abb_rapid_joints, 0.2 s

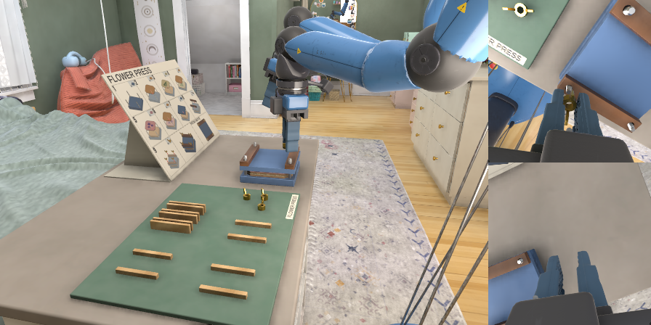R joints 12 8 106 0 -93 0, 539 -313 163, 34 -7 -94, -20 -98 0, 20. L joints -41 23 75 0 -98 65, 452 -112 102, 0 0 -100, 40 -92 0, 15. Torso joints 752. Base. Camera 354 680 362, 24 -90 -36, -97 -25 -2
T_ROB_R: MoveAbsJ [12.1,7.6,105.6,0.2,-92.8,-0.3], vmax, fine, tool0;
T_ROB_R: g_MoveTo 19.7;
T_ROB_L: MoveAbsJ [-41.4,23.0,75.2,-0.1,-98.3,65.1], vmax, fine, tool0;
T_ROB_L: g_MoveTo 15.0;
Set_torso [751.6];
Set_base [0.0,0.0,0.0];

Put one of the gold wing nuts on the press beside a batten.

T_ROB_L: MoveAbsJ [-41.4,23.1,74.9,-0.1,-98.0,87.3], vmax, fine, tool0;
T_ROB_L: g_MoveTo 8.0;
Set_base [0.1,-0.1,0.0];
